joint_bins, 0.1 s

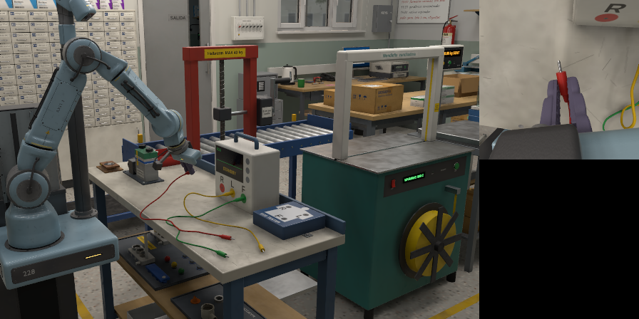R joints -80 21 0 118 28 24 -61, 110 497 112, -13 42 -90, 96 26 -1, 10. Torso joints 507. Base. Camera 1550 -263 587, -80 54 -26, 56 83 0

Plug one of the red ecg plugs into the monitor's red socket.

127 136 123 124 130 123 139 0 128 128 128 128
